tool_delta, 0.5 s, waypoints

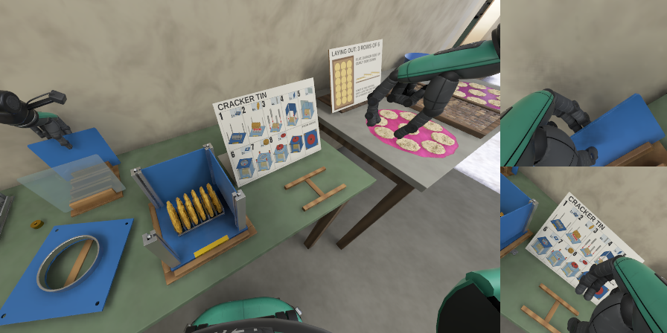R 249 183 271, -1 100 0, -58 -1 81, 31, tips 15 24 124, 23 70 125, 7 70 125, -10 40 66, -22 39 59. L -601 393 461, 1 100 -1, 53 -1 -85, 18, tips 15 -30 125, 24 -64 125, 7 -63 125, -10 -40 66, -22 -39 59. Base. Head -7 42. Camera 544, 1 74 67, 100 -1 0

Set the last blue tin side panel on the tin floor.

R500499499500500500499t500500500r500500500l500500499 L500500501500500500486t500492500i500508500m500508500r500500500l500500500 B500500500 E500499
